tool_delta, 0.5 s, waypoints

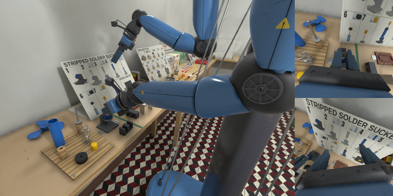R -164 144 776, -57 82 6, -4 -11 99, 94. L -165 320 525, -64 59 48, 60 0 80, 18. Base. Camera 413, 1 44 90, 100 -2 0

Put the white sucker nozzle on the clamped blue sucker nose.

R500500500 L494500503500500500496 B500500500
